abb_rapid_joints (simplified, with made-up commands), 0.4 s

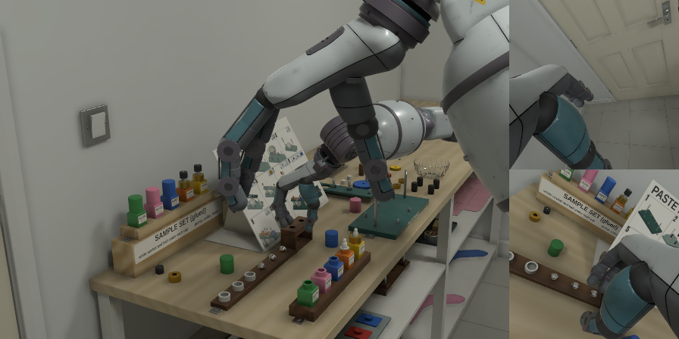R joints 95 73 -65 119 48 -88 79, 686 -434 127, -1 0 -100, 80 -60 -1, 42, tips 21 27 153, 34 90 154, 9 89 154. L joints 117 55 -35 99 70 -112 29, 699 398 518, 0 0 -100, -100 0 0, 119, tips 21 14 152, 30 -130 154, 6 -130 154. Torso joints 396. Base. Camera 731 994 733, 4 -95 -31, -100 -3 -3
T_ROB_R: MoveAbsJ [95.3,73.3,-64.7,118.9,48.4,-88.3,79.5], v10, fine, tool0;
T_ROB_R: g_MoveTo 42.1;
T_ROB_R: Set_thumb [21.0,26.9,152.7];
T_ROB_R: Set_index [33.7,89.8,154.5];
T_ROB_R: Set_middle [8.8,89.1,153.9];
T_ROB_L: MoveAbsJ [117.0,54.9,-35.0,98.8,69.9,-112.0,29.2], v10, fine, tool0;
T_ROB_L: g_MoveTo 119.0;
T_ROB_L: Set_thumb [21.5,13.7,151.9];
T_ROB_L: Set_index [29.9,-129.6,153.6];
T_ROB_L: Set_middle [5.8,-130.1,154.5];
Set_torso [396.0];
Set_base [0.0,0.0,0.0];

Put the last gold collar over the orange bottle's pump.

T_ROB_R: MoveAbsJ [96.9,65.1,-66.3,104.0,50.0,-73.8,58.4], v300, fine, tool0;
T_ROB_R: g_MoveTo 42.4;
T_ROB_R: Set_thumb [21.2,26.6,152.7];
T_ROB_R: Set_index [33.7,89.3,154.4];
T_ROB_R: Set_middle [8.8,90.1,154.9];
T_ROB_L: MoveAbsJ [116.9,54.9,-35.0,98.8,70.0,-112.0,29.2], v10, fine, tool0;
Set_base [-0.1,-0.1,0.0];
